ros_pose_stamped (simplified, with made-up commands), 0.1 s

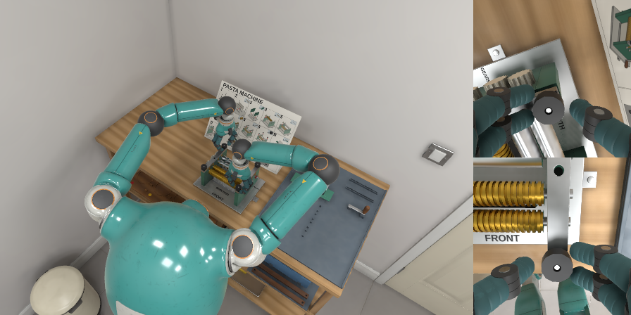R 363 -120 145, 1 0 -100, -24 -97 0, 29, tips 0 -23 145, 12 23 147, -12 23 147. L 558 -2 144, 0 0 -100, 77 -64 0, 29, tips 0 23 146, 12 -22 147, -12 -23 147. Base. Camera -371 -264 1249, 62 13 -78, 29 -96 6
right_pose: {position: {x: 0.3634, y: -0.1203, z: 0.1450}, orientation: {x: -0.993, y: 0.122, z: -0.003, w: 0.001}}
right_gripper: {position: 0.0290}
right_thumb: {thumb_x: 0.0000, thumb_y: -0.0235, thumb_z: 0.1454}
right_index: {index_x: 0.0115, index_y: 0.0226, index_z: 0.1466}
right_middle: {middle_x: -0.0115, middle_y: 0.0227, middle_z: 0.1467}
left_pose: {position: {x: 0.5581, y: -0.0020, z: 0.1442}, orientation: {x: 0.904, y: 0.427, z: 0.001, w: 0.001}}
left_gripper: {position: 0.0287}
left_thumb: {thumb_x: 0.0000, thumb_y: 0.0233, thumb_z: 0.1457}
left_index: {index_x: 0.0115, index_y: -0.0224, index_z: 0.1467}
left_middle: {middle_x: -0.0115, middle_y: -0.0225, middle_z: 0.1466}
base: {forward: 0.0000, left: 0.0000, turn_left: 0.000}

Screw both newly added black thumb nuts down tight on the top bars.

right_pose: {position: {x: 0.3610, y: -0.1204, z: 0.1449}, orientation: {x: -0.993, y: -0.116, z: -0.002, w: 0.002}}
right_gripper: {position: 0.0289}
right_thumb: {thumb_x: 0.0000, thumb_y: -0.0230, thumb_z: 0.1453}
right_index: {index_x: 0.0115, index_y: 0.0226, index_z: 0.1465}
right_middle: {middle_x: -0.0115, middle_y: 0.0224, middle_z: 0.1467}
left_pose: {position: {x: 0.5586, y: -0.0007, z: 0.1446}, orientation: {x: 0.772, y: 0.635, z: 0.001, w: 0.001}}
left_thumb: {thumb_x: 0.0000, thumb_y: 0.0229, thumb_z: 0.1454}
left_index: {index_x: 0.0115, index_y: -0.0220, index_z: 0.1462}
left_middle: {middle_x: -0.0115, middle_y: -0.0227, middle_z: 0.1465}
